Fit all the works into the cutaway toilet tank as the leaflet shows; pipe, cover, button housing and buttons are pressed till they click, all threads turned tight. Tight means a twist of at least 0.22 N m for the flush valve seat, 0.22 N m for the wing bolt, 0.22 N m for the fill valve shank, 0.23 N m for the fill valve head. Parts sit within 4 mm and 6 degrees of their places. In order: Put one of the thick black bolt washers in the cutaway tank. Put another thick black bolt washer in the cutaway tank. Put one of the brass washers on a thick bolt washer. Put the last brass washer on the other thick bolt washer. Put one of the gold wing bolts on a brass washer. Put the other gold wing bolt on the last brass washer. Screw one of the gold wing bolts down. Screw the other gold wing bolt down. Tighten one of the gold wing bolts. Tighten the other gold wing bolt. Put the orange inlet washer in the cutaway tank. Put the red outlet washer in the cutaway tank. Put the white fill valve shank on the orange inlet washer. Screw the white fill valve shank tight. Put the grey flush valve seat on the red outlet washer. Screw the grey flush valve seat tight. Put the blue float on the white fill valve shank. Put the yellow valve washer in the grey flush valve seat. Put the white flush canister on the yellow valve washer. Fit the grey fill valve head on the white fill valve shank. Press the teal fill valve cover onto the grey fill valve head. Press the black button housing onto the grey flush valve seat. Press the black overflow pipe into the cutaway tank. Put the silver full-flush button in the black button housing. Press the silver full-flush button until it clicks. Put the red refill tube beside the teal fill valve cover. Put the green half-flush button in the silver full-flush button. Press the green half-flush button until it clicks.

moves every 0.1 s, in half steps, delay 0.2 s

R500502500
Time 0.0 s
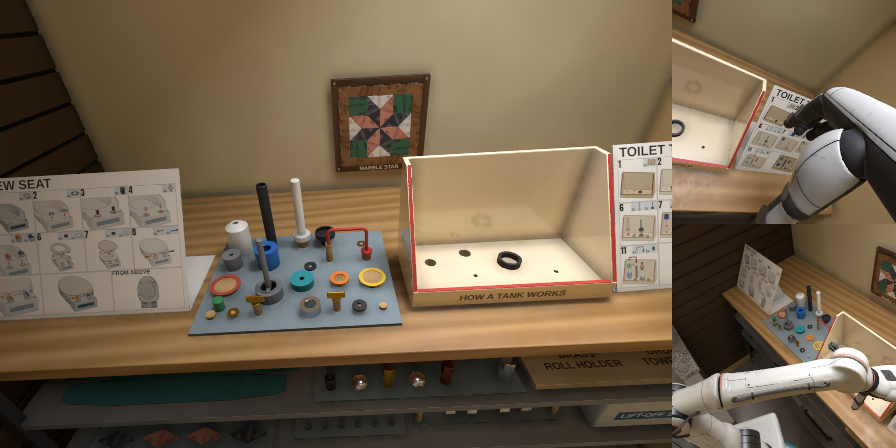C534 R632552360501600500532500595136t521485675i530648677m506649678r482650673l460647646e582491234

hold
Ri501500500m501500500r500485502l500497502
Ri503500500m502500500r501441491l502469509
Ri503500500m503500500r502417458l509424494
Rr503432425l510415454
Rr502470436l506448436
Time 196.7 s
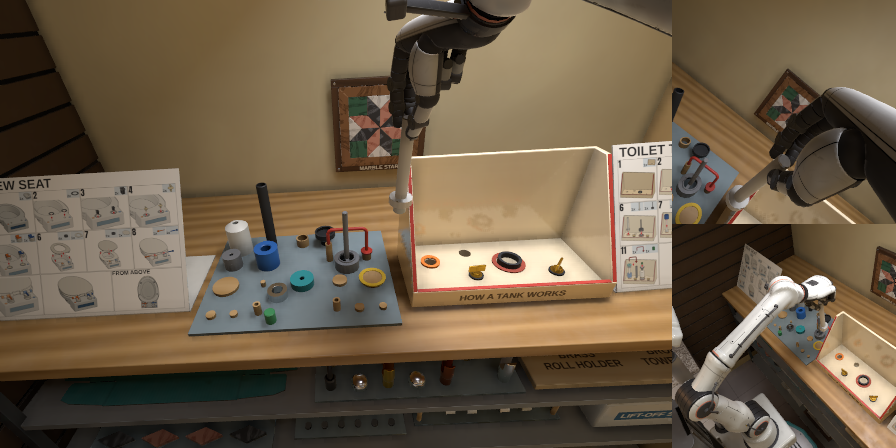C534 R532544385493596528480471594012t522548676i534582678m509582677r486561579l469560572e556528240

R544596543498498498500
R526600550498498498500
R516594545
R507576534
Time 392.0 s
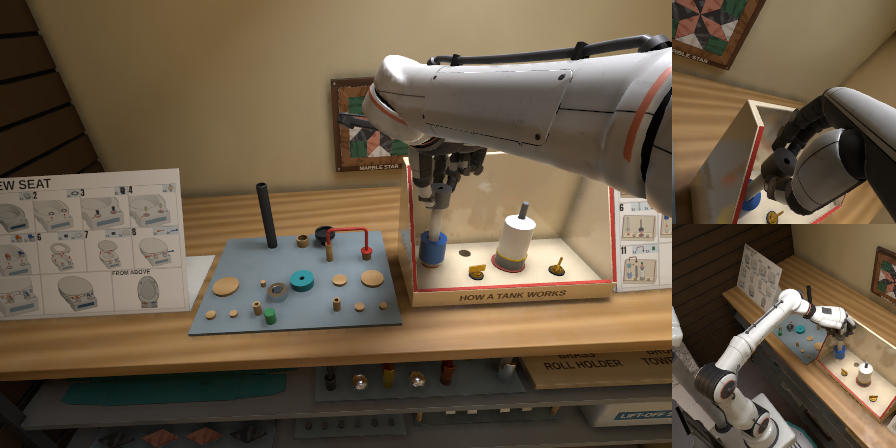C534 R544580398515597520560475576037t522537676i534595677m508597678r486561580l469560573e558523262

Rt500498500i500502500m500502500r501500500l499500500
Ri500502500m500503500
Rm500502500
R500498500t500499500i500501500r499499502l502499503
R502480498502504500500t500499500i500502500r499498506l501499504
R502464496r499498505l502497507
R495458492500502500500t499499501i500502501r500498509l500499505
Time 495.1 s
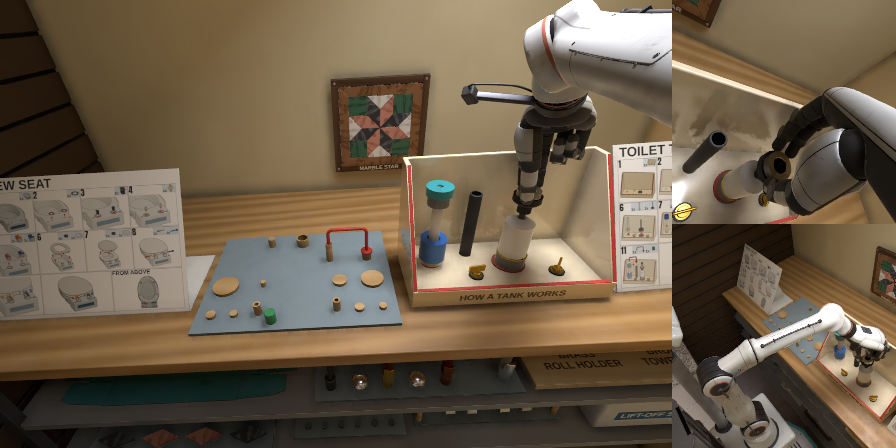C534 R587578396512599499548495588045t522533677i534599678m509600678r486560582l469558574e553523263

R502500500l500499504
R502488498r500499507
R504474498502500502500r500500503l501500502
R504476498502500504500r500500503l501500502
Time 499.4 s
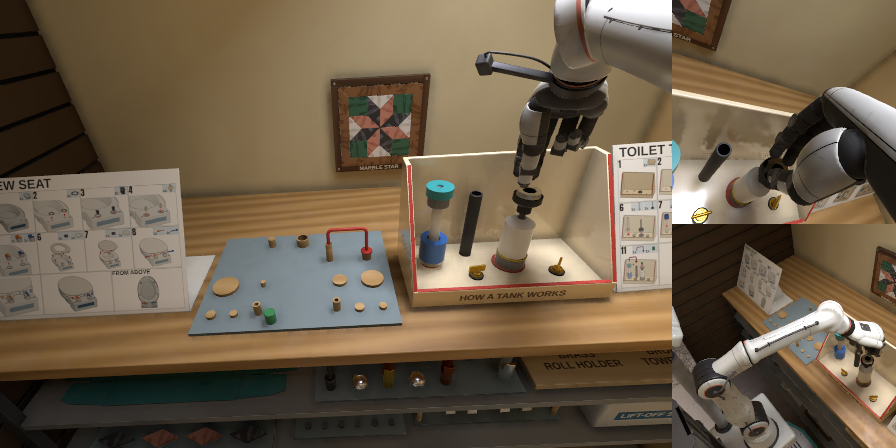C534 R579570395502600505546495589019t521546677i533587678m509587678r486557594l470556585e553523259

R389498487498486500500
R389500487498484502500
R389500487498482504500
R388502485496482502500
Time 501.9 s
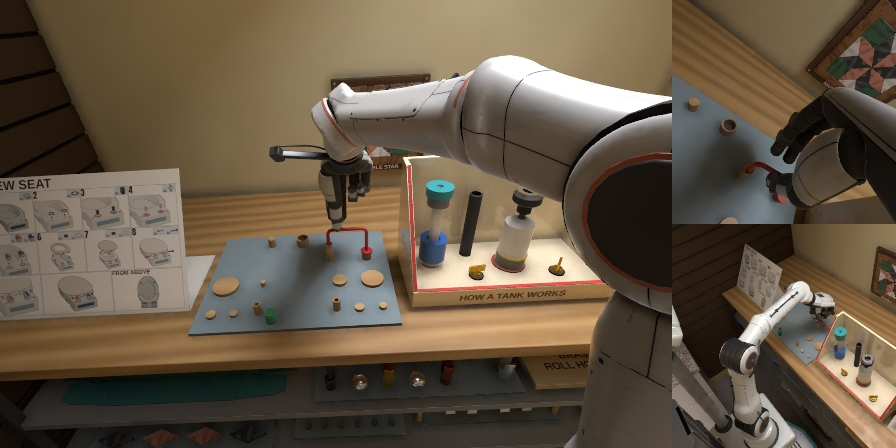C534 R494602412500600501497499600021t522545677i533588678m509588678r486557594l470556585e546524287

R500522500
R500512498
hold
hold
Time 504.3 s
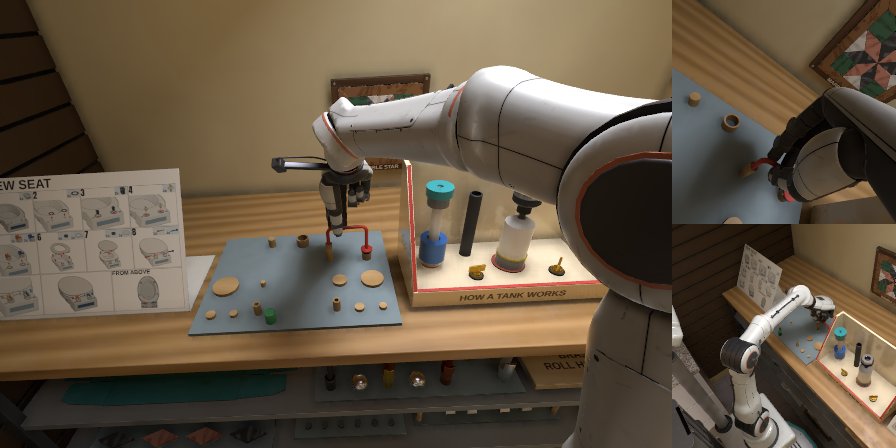C534 R494604412500600501497499600003t522553676i534577678m509578678r486558583l470558574e546524287

R514436477500498500500r499502498l500501499
R521420464498496498500
R526412456498494500500
R528410454498492500500
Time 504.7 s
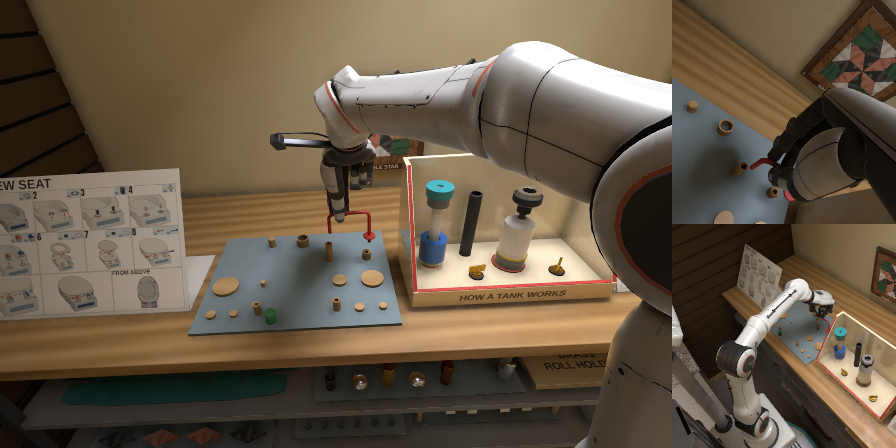C534 R497591407500600501496499600003t521553676i534576678m509578678r486560580l469560572e549523281

R530410453500490500500
R532412455498488498500
R537414459498488498500
R543412462498488500500
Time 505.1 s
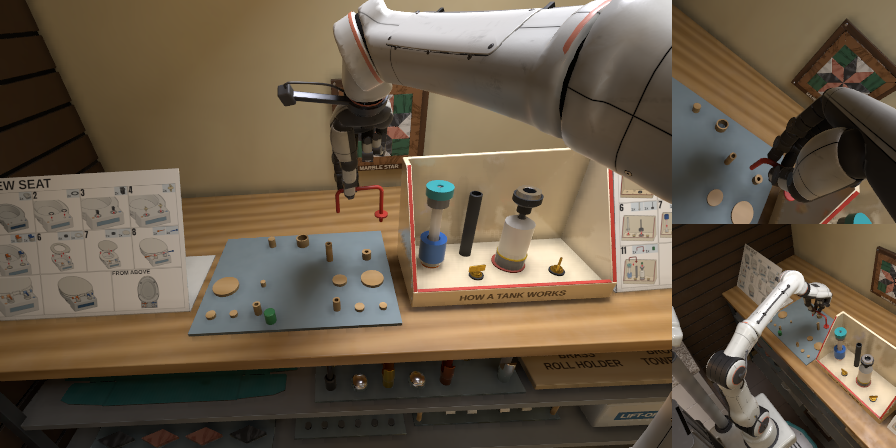C534 R503571398500600501489499599003t521553676i534576678m509578678r486560580l469560572e554522271

R556422473498488500500
R573430488498488500500
R589448505498488500500
R596464516498488498500
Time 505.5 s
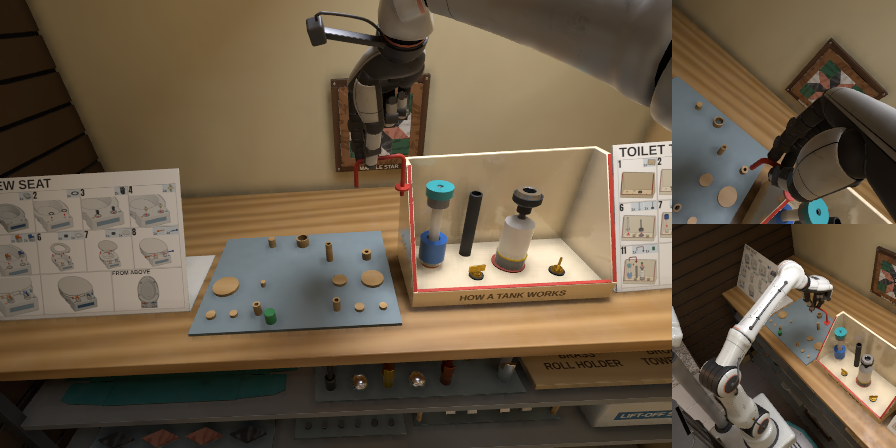C534 R515554392500600501480499598003t521553676i534576678m509578678r486560580l469560572e556522266

R600486524498488498500
R601506528500490500500
R599528530500492500500
R587542527500492498500
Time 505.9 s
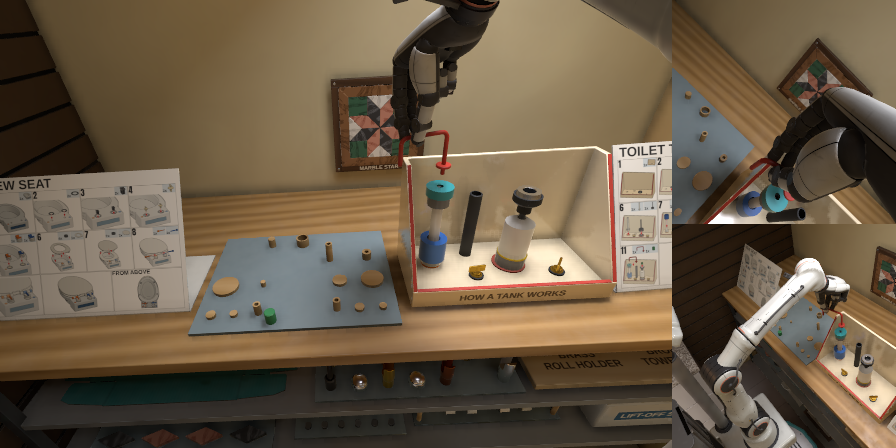C534 R536549396499600501471499596003t521553676i534576678m509578678r486560580l469560572e555522269

R564546521
R541544513500498498500
R521526506
R506510501
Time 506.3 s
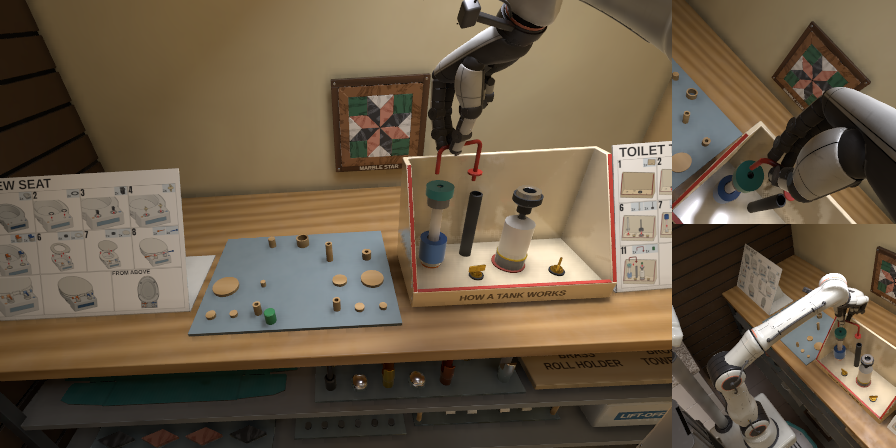C534 R550558401500600500467500594003t521553676i534576678m509578678r486560580l469560572e555522272

hold
hold
R500504498502502498500
R500508496504504498500
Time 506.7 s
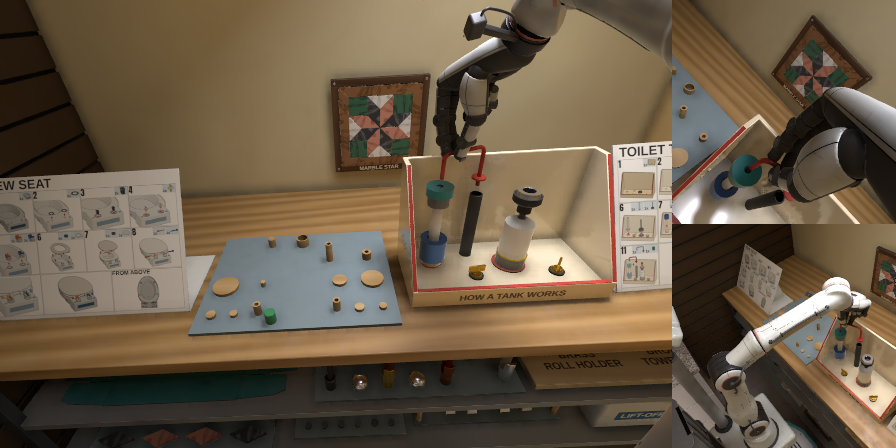C534 R551559401500600500467500594003t521553676i534576678m509578678r486560580l469560572e555522272

R500510496504506500500
R500512496504508500500
R500512498
R500510498502504498500
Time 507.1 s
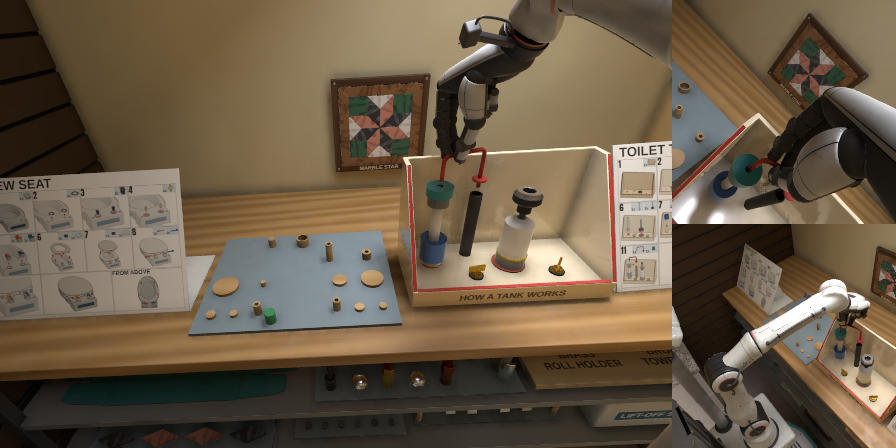C534 R551561400501600503471498596003t521553676i534576678m509578678r486560580l469560572e554522269

R500510500
R500510500500500500500
R500510500t502512497i498492497m500496498r500501499
R500512498
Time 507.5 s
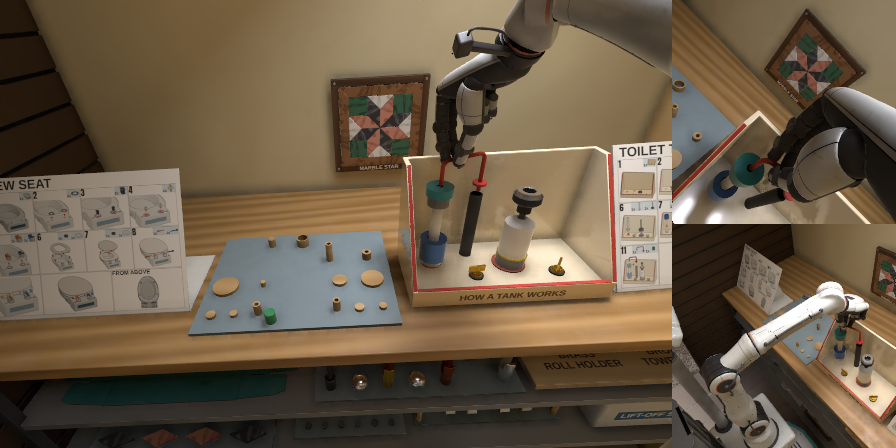C534 R551563400502600503473497596003t521553676i534576678m509578678r486560580l469560572e554522268

R500512498
R502512500
R502512500
R500512500
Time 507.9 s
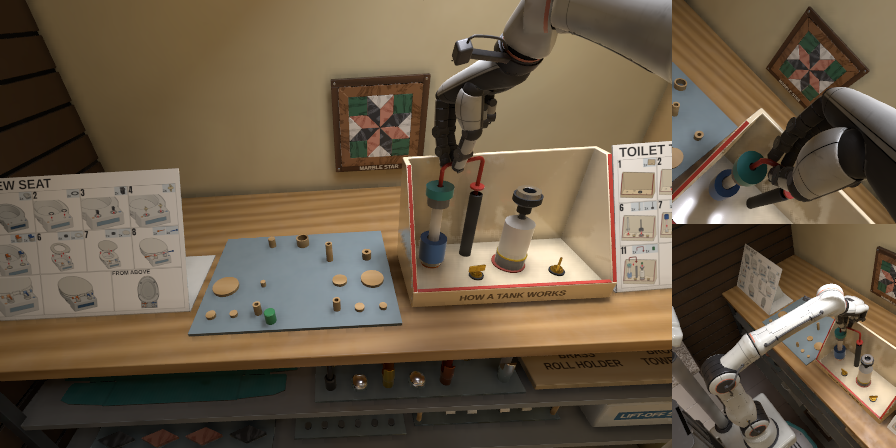C534 R551565400502600503472498596003t521553677i534576678m509578678r486561579l469560572e554522267

R500512498
R500512498
R502510500
hold
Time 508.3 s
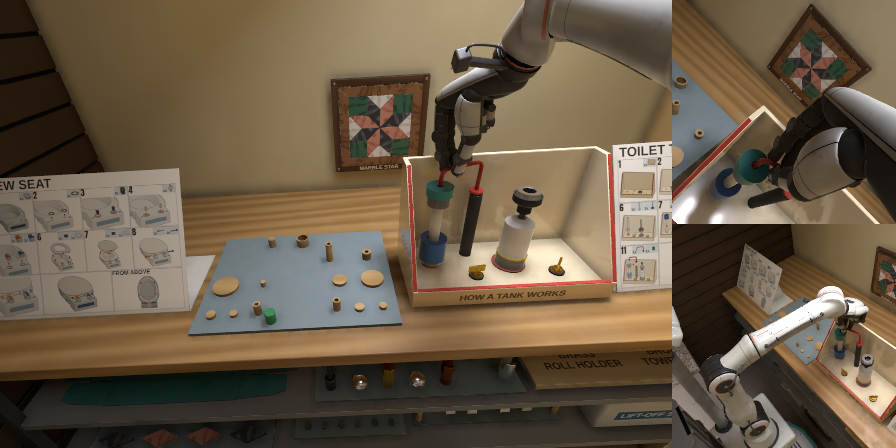C534 R551567400502600503472498596003t521553677i534576678m509578678r486561579l469560572e554522267

hold
R500502500
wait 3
Rt503510497i498494498
Rt501504499i499497499m500498499
Rt500499500i500501500m500501500
Rt500499500
Rt500498500i500502500m500502500
Rt500498500i500502500m500502500
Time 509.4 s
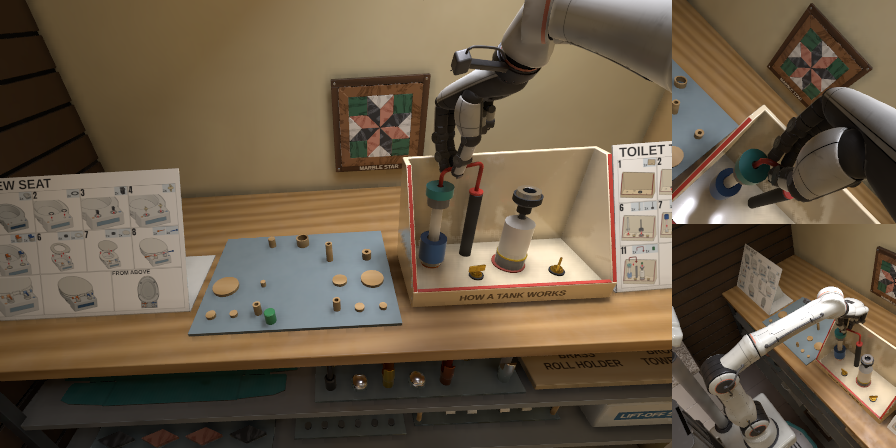C534 R551567400502600503472498596006t521551677i534577678m509580678r486561579l469560572e554522267

Rt500496500i500505500m500505500r500500501l500500501
Rt500496500i500508500m500506500r500496504l500500504
Rt500498500m500504500r500497509l501497507
Rr500499506l501496508
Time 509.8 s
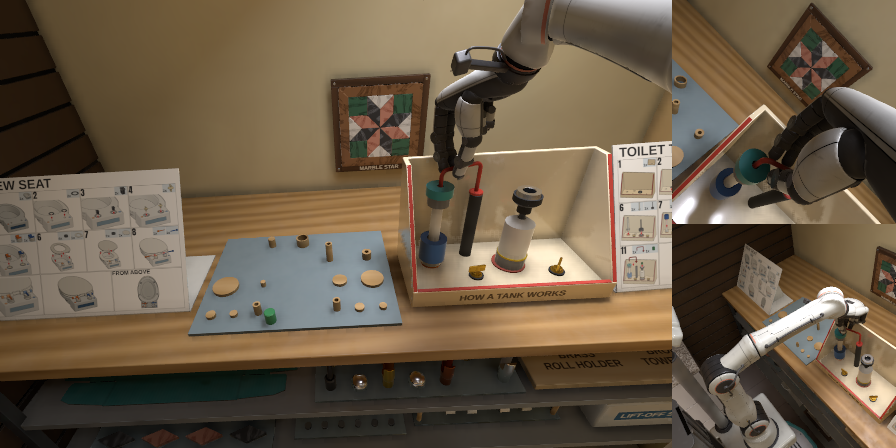C534 R551568400502600503472498596015t521547677i534583678m509584678r486559581l468560574e554522267

Ri500501500r500500504l501498506
R500486498r500500503l500500502
R498470498l501500503
R483472491r500500503
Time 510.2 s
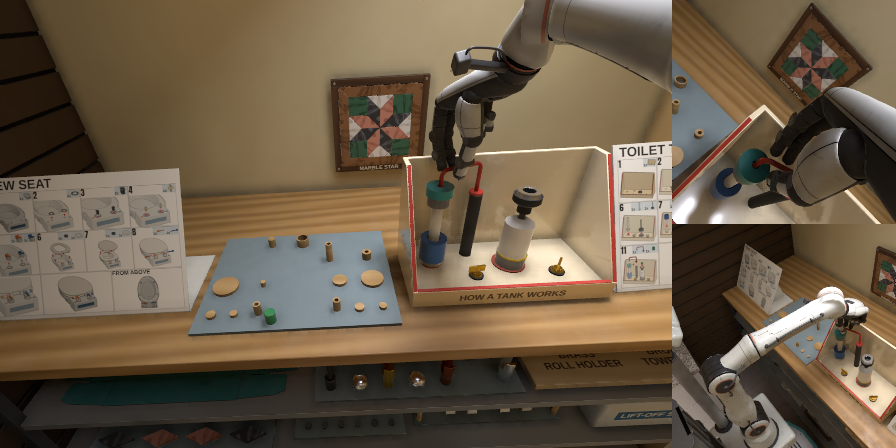C534 R551566400502600503472498596018t521547677i534586678m509586678r486557588l469556582e554522267

R460488483m500501500r500500503
R433502471500502500500t500494500i500506500m500507500r500500503
R413510463500506500500
R402516458500512500500
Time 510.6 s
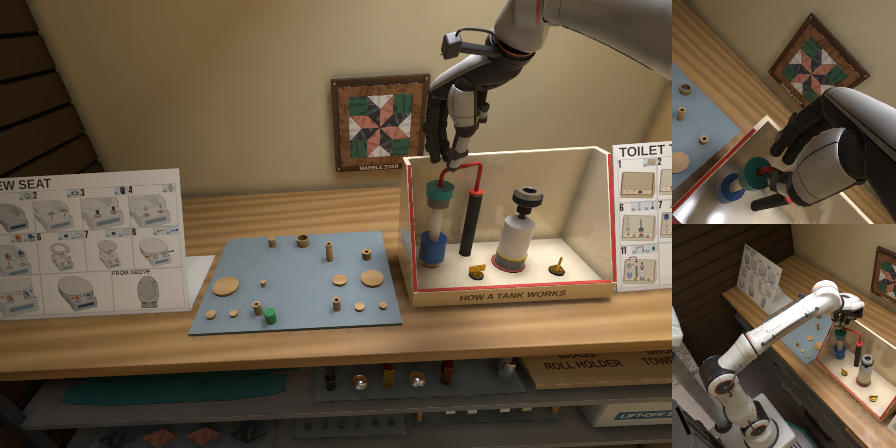C534 R543563397502600503473497596021t521545677i534588678m509588678r486557592l470556584e554523264

R402520458500518502500r500500501
R400524456498522502500
R402528458498526502500
R406534460498526502500
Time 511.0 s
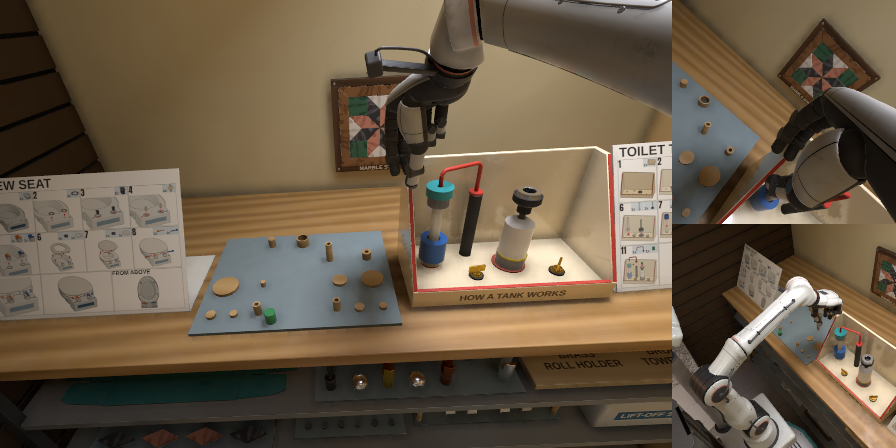C534 R522566388502600503486497599030t521541677i534592678m509593678r486557594l470556584e559523257

R406540460498528502500
R409548463498530502500
R413556465498530502500
R421566466498528502500
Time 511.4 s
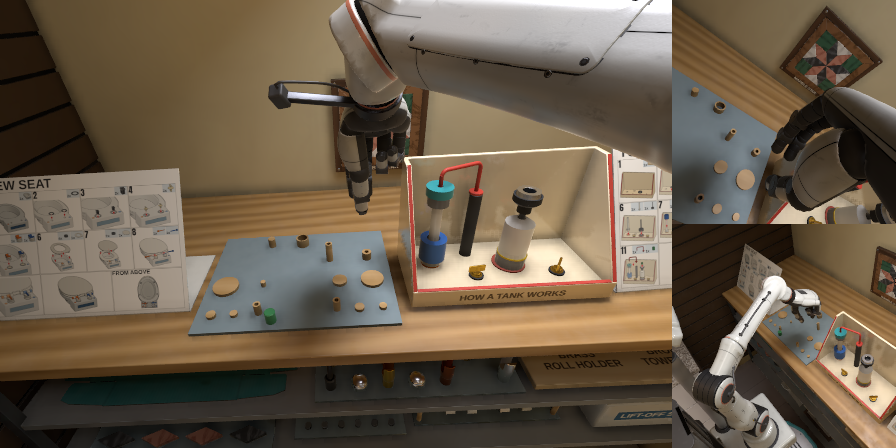C534 R501574380502600503507497600030t521541677i534592678m509593678r486557594l470556584e562523261

R427574470496528502500
R429578472496528502500
R427576472498526502500
R427576472498524502500
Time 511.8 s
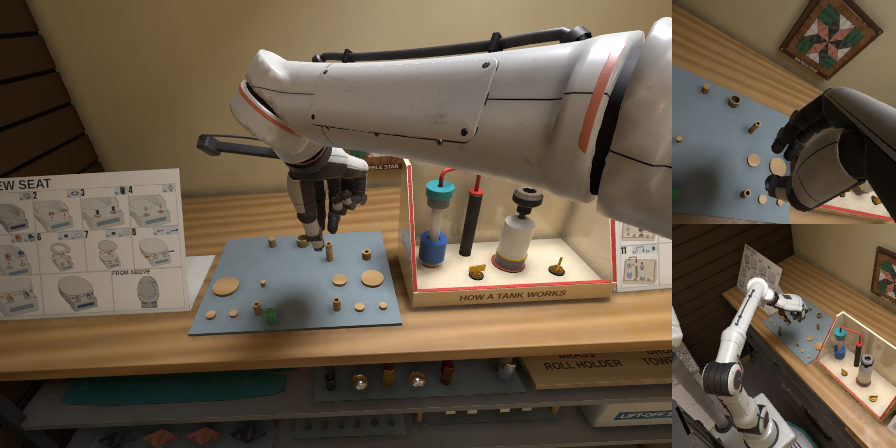C534 R484589373501600502529498596030t521541677i534592678m509593678r486557594l470556584e556522270

R428578474498522500500
R430580476498518500500
R434578477498512502500
R446570482
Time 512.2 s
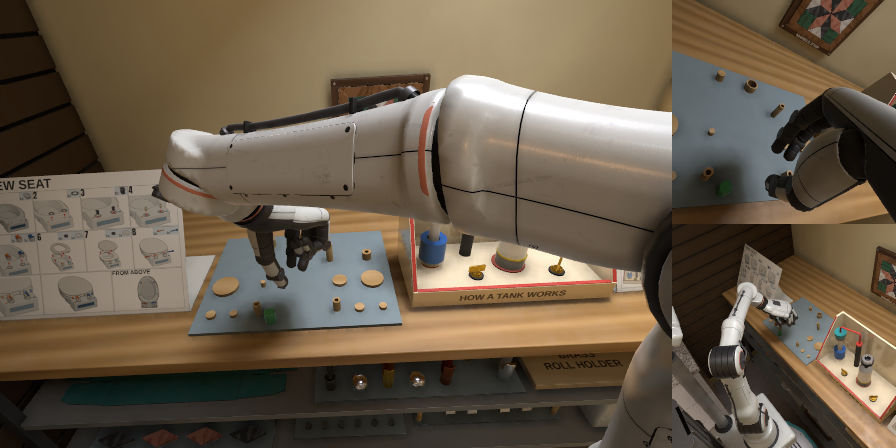C534 R469606367502600502544498590030t521541677i534592678m509593678r486557594l470556584e542523279

R463558487
R481534494498500502500
hold
hold
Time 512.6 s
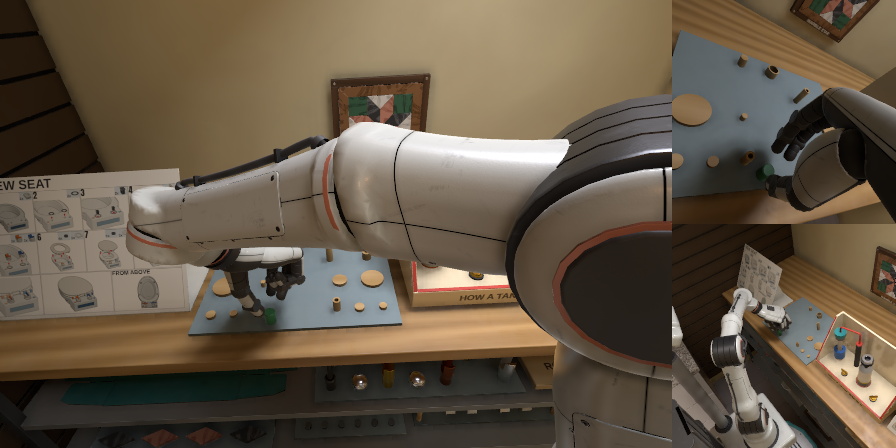C534 R459618364501600501547499588030t521541677i534592678m509593678r486557594l470556584e534526283

hold
hold
hold
hold
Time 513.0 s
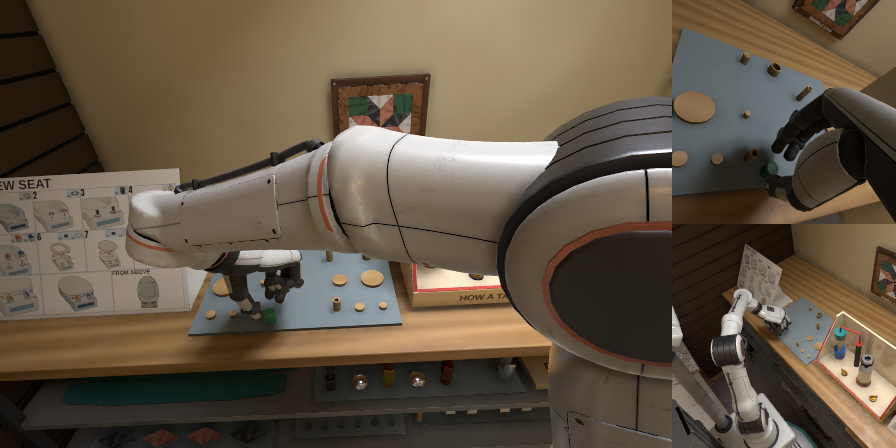C534 R459618365500600501547499588030t521541677i534592678m509593678r486557594l470556584e534525283

hold
R502500502
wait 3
R500520498
R500536498500500502500
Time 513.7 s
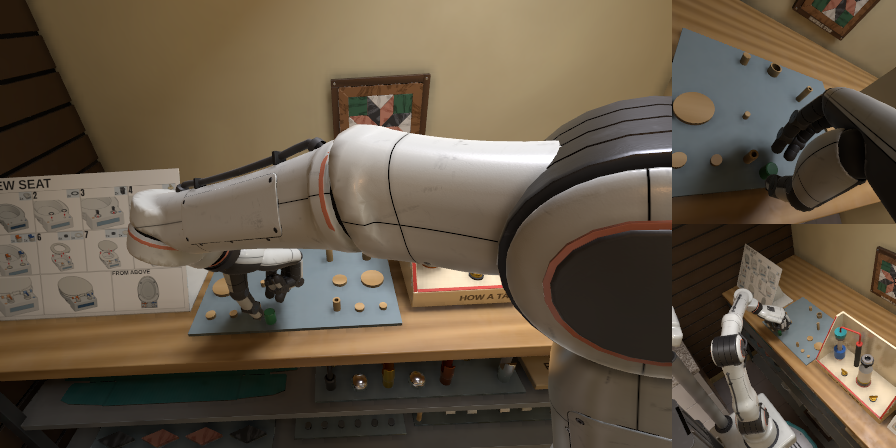C534 R459617365500600501547499588030t521541677i534592678m509593678r486557594l470556584e534525283

R502536500
R502524500
R502512500
hold
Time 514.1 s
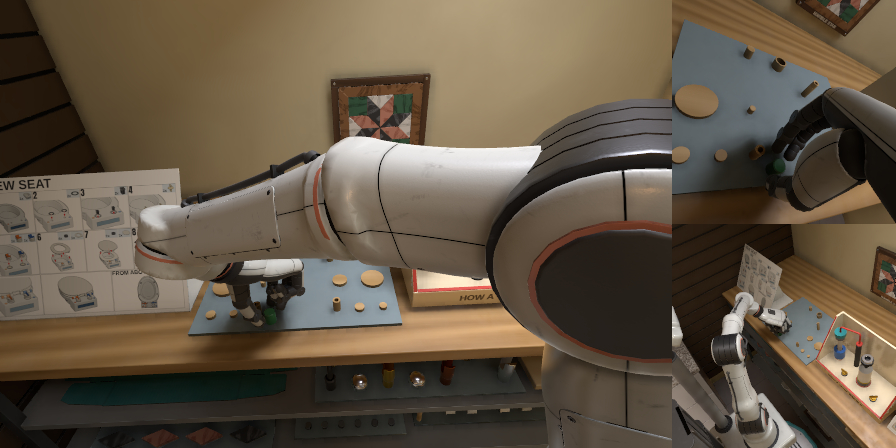C534 R459624365500600501547500588030t521541677i534592678m509593678r486557594l470556584e533526283

hold
Rt500505500i500496500m500497500
Rt500507500i500494500m500495500
Ri500494500m500495500
Rt500506500i500494500m500495500
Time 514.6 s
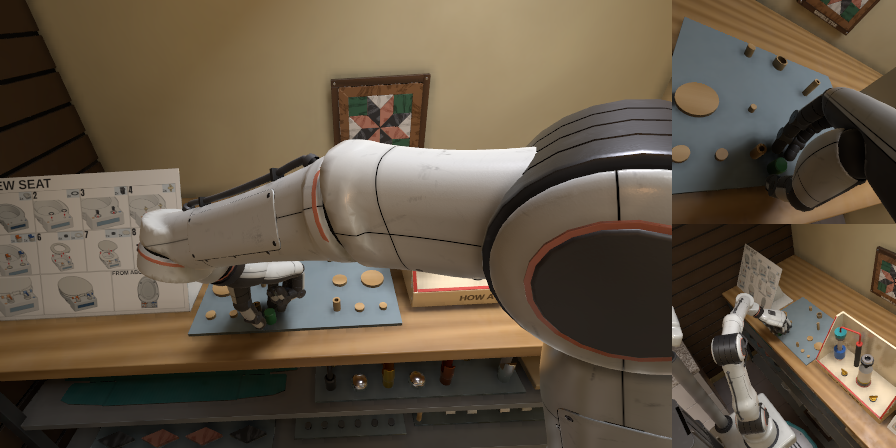C534 R459624365500600501547500588026t521543677i534590678m509591678r486557594l470556584e533526284

Rt500506500i500494500m500495500
Rt500506500i500494500m500494500
Rt500503499i500498499m500498499
Rt501507497i499497498m499498498r500500498l500500499
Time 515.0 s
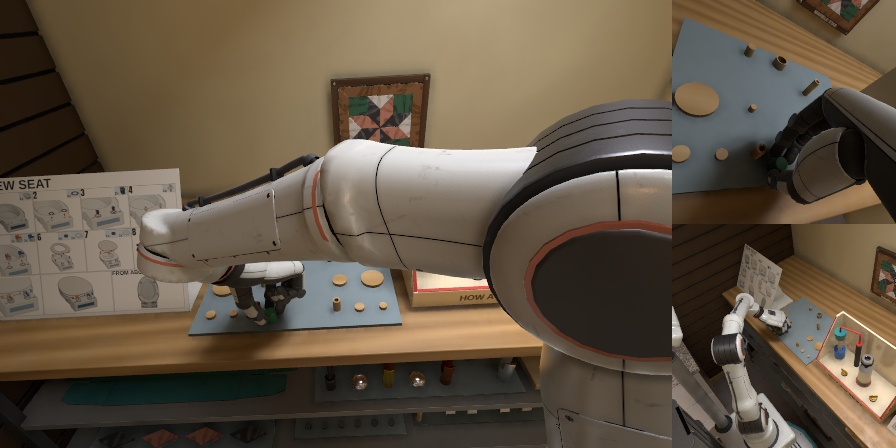C534 R459624365500600501547500588014t521549678i534583679m509586679r486557594l470556584e533526284

Rt501511496i499496498m499496497r500500496l501500496
Rt501512496r500500496
Ri499495498m500495498r500500496l501501496
Rt501510497r500500496l501501496
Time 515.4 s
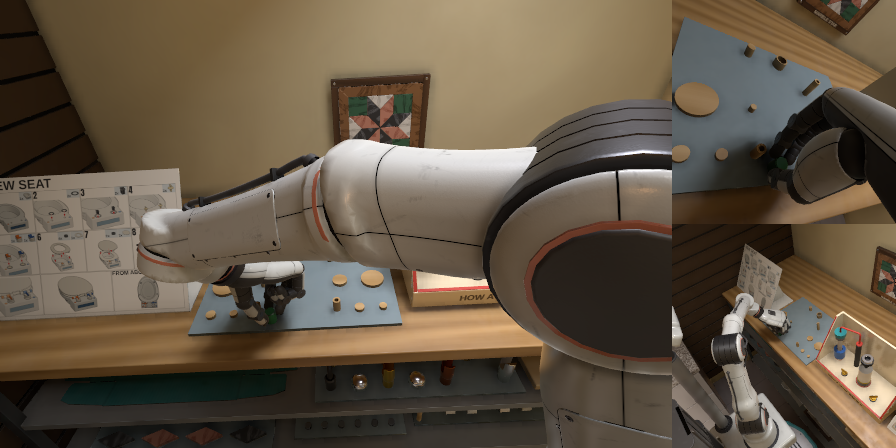C534 R459624365500600501547500588012t521550677i534583678m509586678r486557591l470556582e533526284

Rr500500496
Rr500501496l500501497
Rr499501496l500501497
R502500500
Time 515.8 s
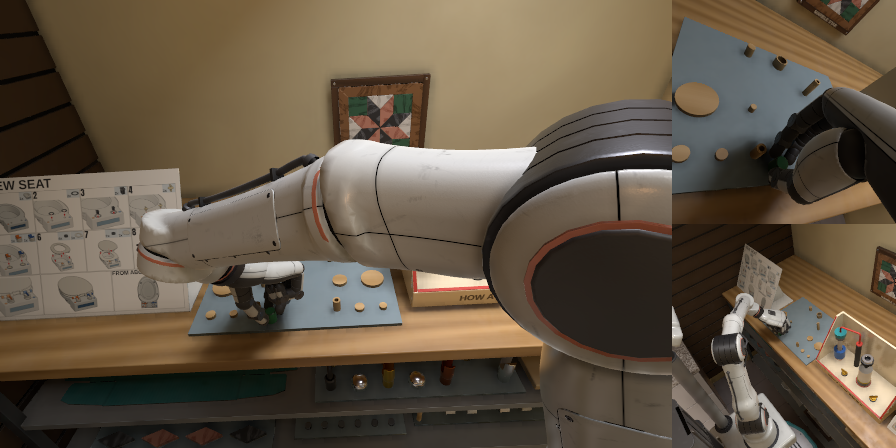C534 R459624365500600501547500588012t521551676i534583678m509586678r486557586l470557577e533526284

R504486500r499501497l500501497
R510472499500498500500
R532458501500496500500r500502498l500501498
R558452503500492500500
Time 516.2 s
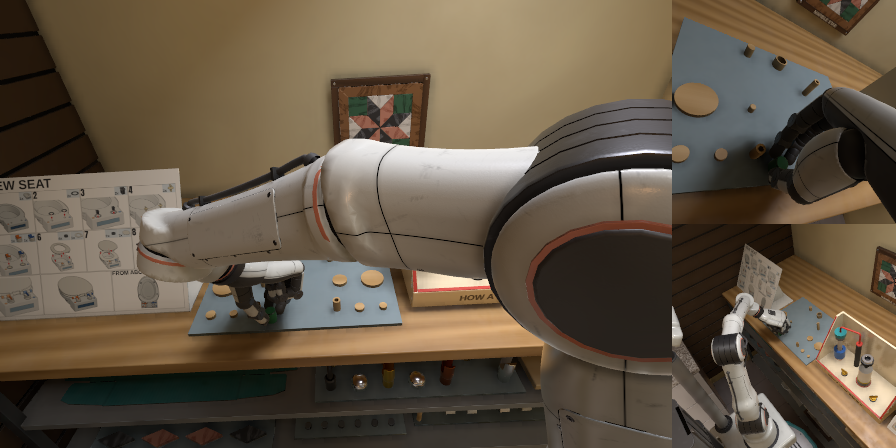C534 R460622365500600501547500588012t521551676i534583678m509586678r486558582l469559574e534525283

R577448506500490500500
R587446507500488500500r499502499
R593444508500486500500
R593444508500484500500
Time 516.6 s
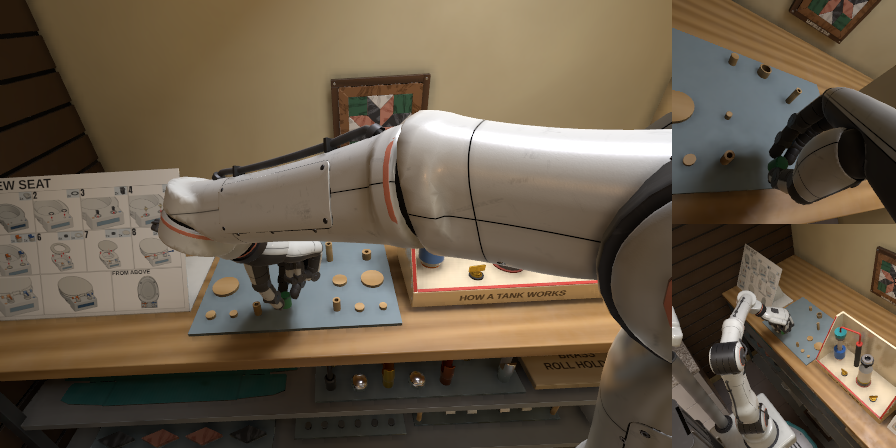C534 R473611366499600500541500591012t521551676i534583678m509586678r486560580l469559572e549523275

R593448508500484498500
R595448508502484498500
R593450508502484498500
R595450510502486498500
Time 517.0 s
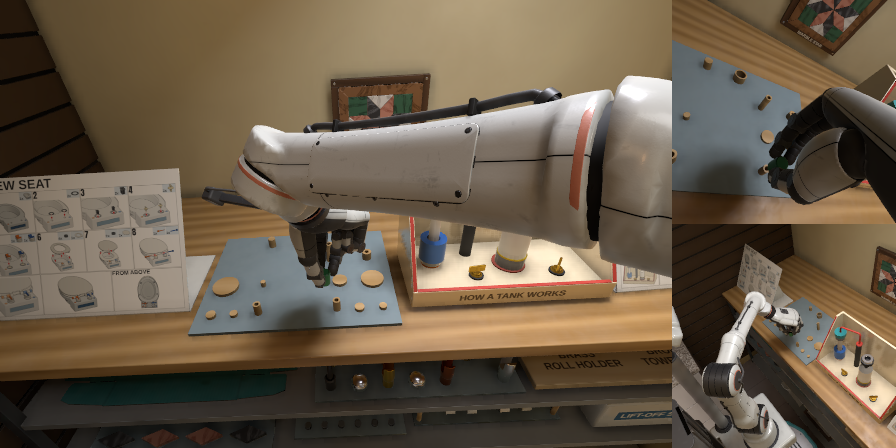C534 R493599367499600500529500596012t521551676i534583678m509586678r485561580l469559572e564523261

R595452510500488498500
R595450510500490500500
R594454516
R596458522502498498500
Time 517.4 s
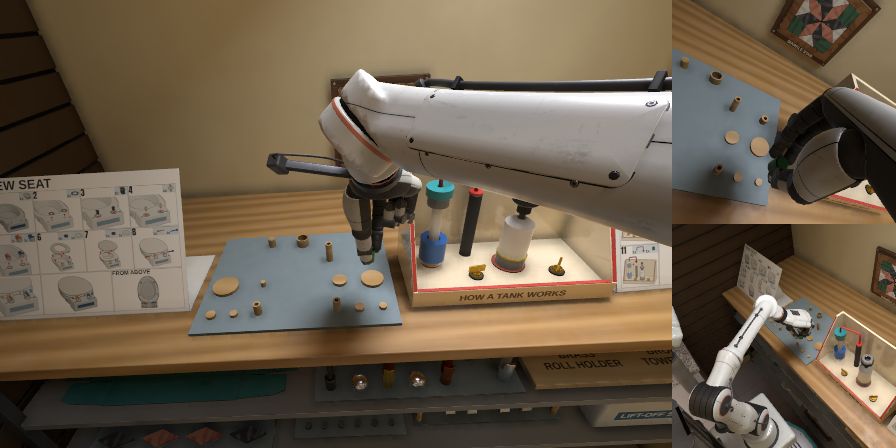C534 R514588369499600500519500598012t521551676i534583678m509586678r485561580l469559572e569527247

R599464530
R599470534
R597476536
R597476538
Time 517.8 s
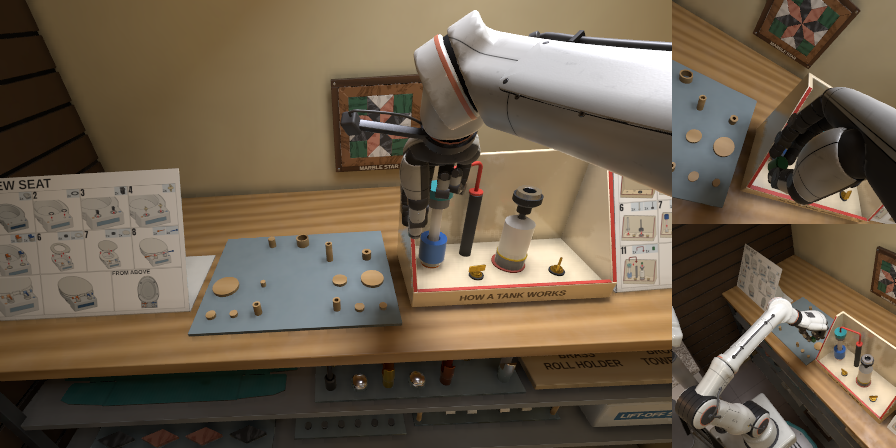C534 R535579374499600501517500599012t521551676i534583678m509586678r485561580l469559572e561527242

R598478540
R598480540
R600482540
R598482540
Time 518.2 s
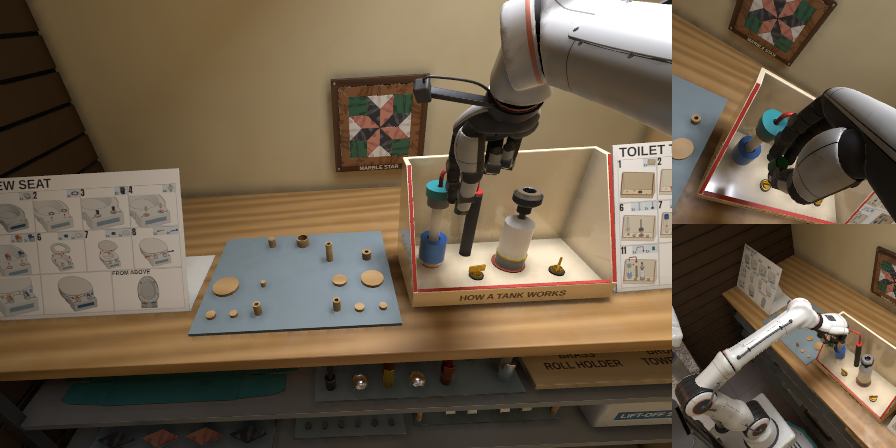C534 R556573382499600500517500599012t521551676i534583678m509586678r485561580l469559572e553525248

R596486540
R594488540
R579496534
R558504523
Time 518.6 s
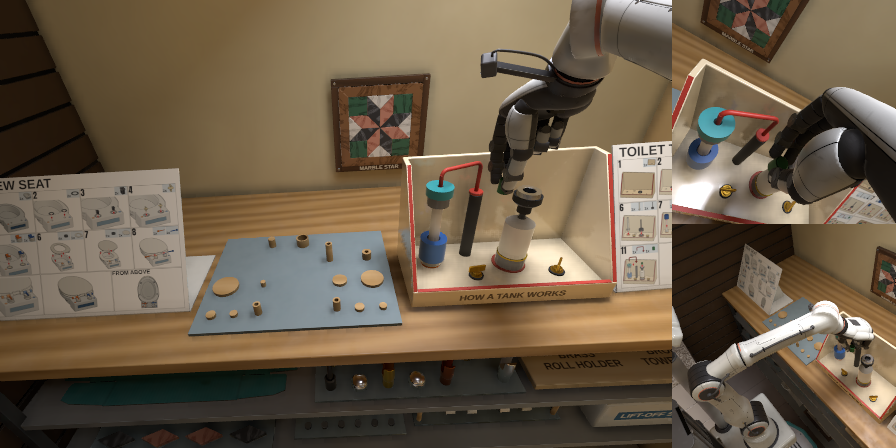C534 R577569391499600500517500599012t521551676i534583678m509586678r485561580l469559572e552523261

R531506511
hold
hold
hold
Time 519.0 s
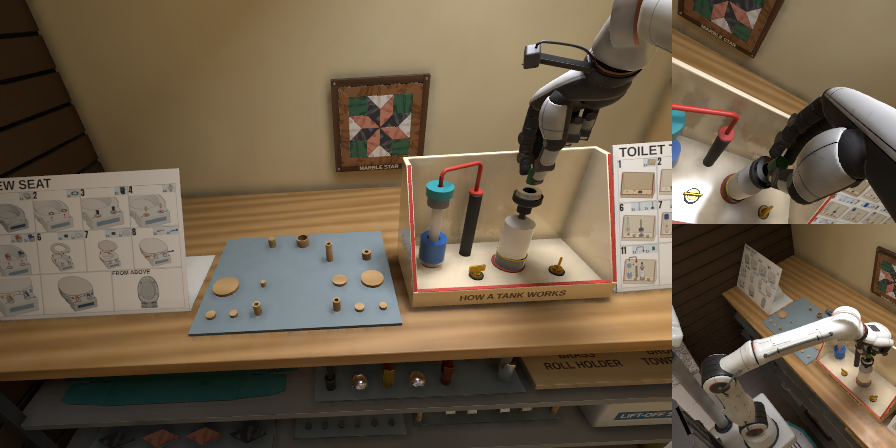C534 R588569395499600500517500599012t521551676i534583678m509586678r485561580l469559572e553522266

hold
hold
R498504500
hold
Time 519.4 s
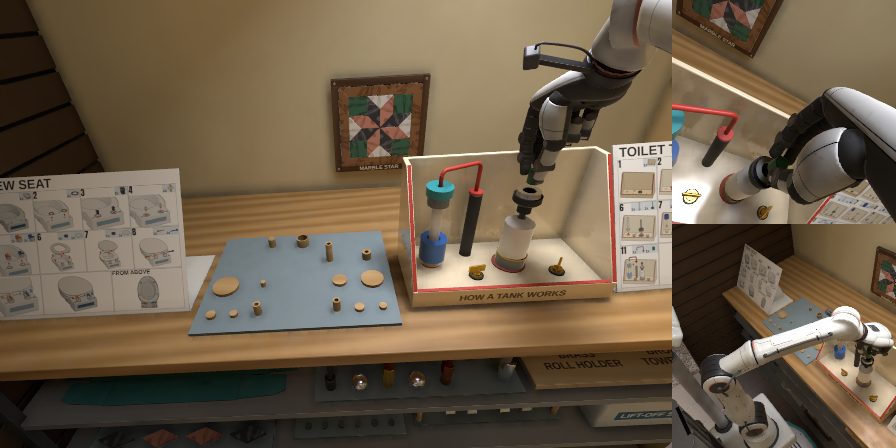C534 R588569395500600500517500599012t521551676i534583678m509586678r485561580l469559572e553522266

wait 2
R500504498
R500508498
R500512498
R500512498
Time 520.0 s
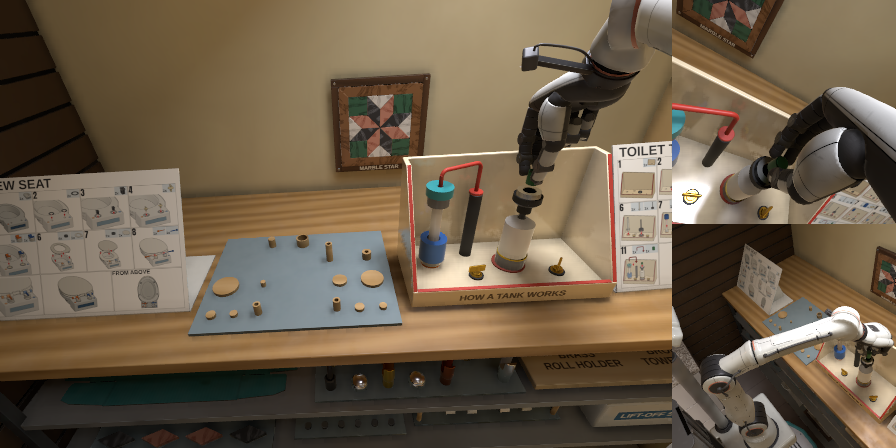C534 R587570395500600500517500599012t521551676i534583678m509586678r485561580l469559572e553522266

R500512498
R500510498
R500510500
R500508500
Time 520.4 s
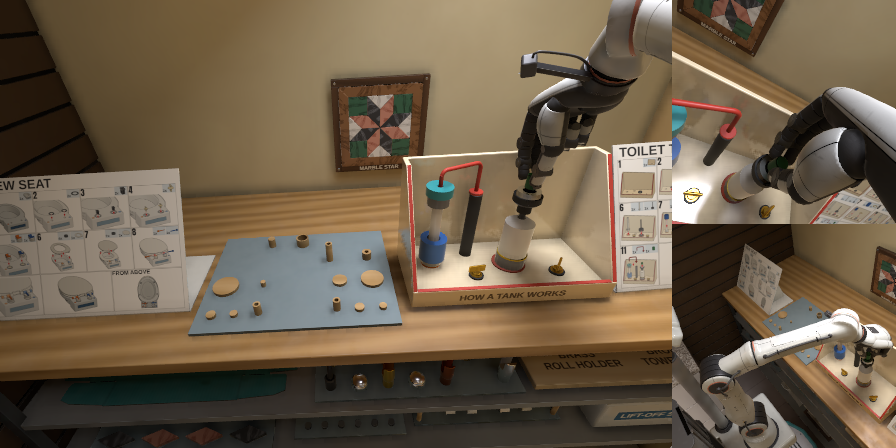C534 R587572395500600500517500599012t521551676i534583678m509586678r485561580l469559572e552522265

R500510500
R500510498
R500510498t500509498m500494498
R500512498
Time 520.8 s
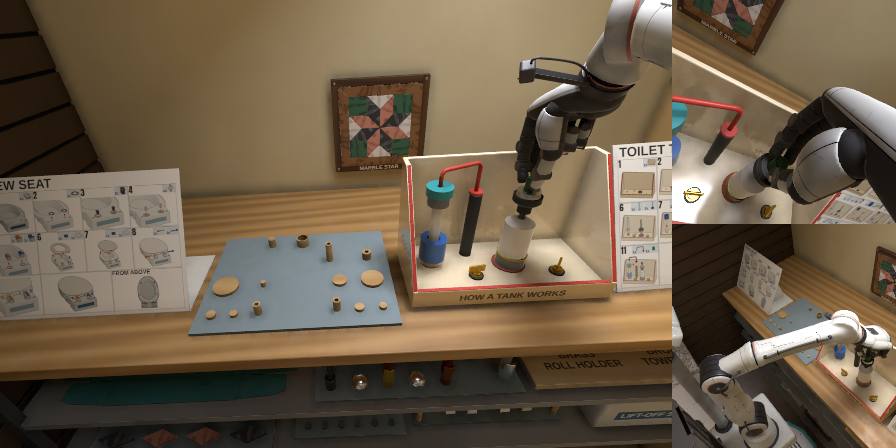C534 R587574395500600500517500599012t521551676i534583678m509586678r485561580l469559572e552522265

R500512498
R500512498
R500510498
R500502498
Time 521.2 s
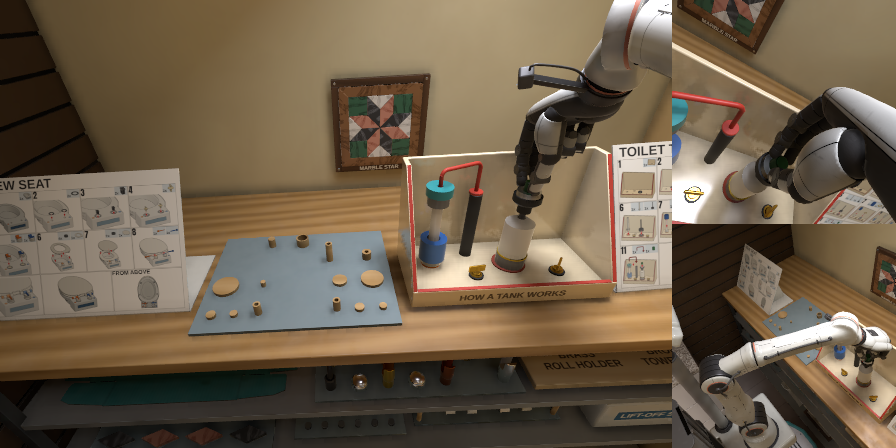C534 R587575395500600501517499599012t521551677i534583678m509586678r485561580l469559572e552522265

hold
hold
hold
hold
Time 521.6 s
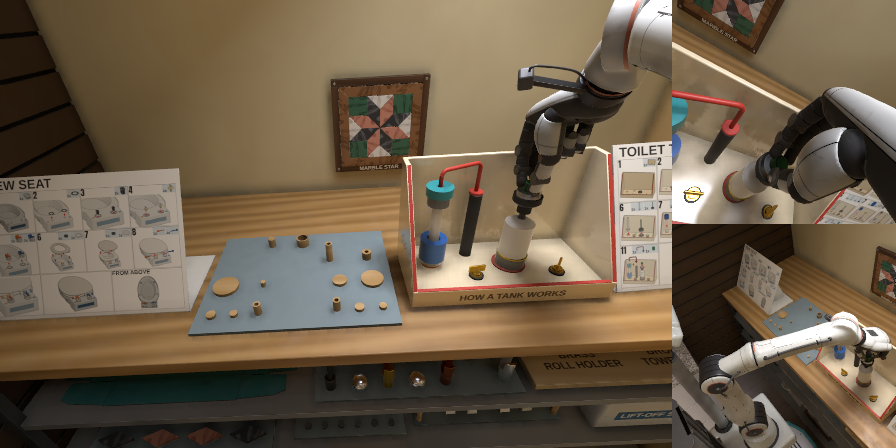C534 R587575395500600501517499599012t521551677i534583678m509586678r485561580l469559572e552523265

hold
Rt500505499i499497500m500497499
Rt500499500i500499500m500499500
Ri500501500m500501500
Rt500499500i500502500m500502500
Rt500498500i500503500m500503500
R500502500t500497500i500503500m500503500
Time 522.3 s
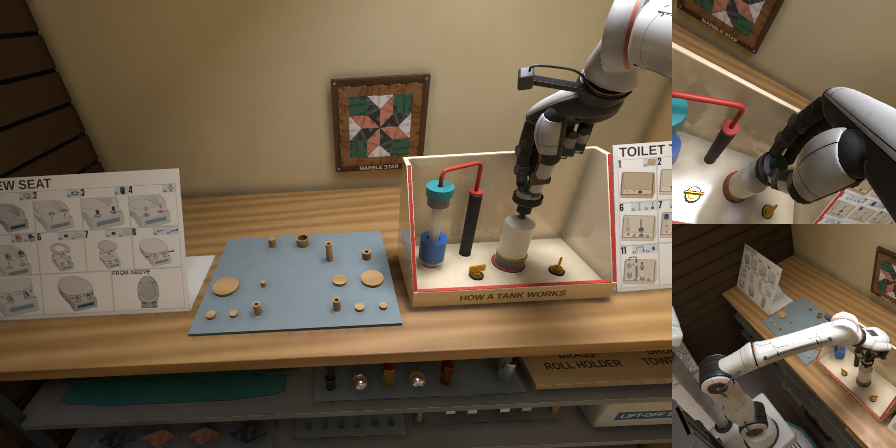C534 R587575395500600500517500599015t521549677i534584678m509587678r485561580l469559572e552523265

Rt500494500i500507500m500506500r500499502l501498504
Ri500507500m500506500r500497509l500498504
Ri499507500m500503500r500499507l501497508
Ri500501500r500499503l500499505
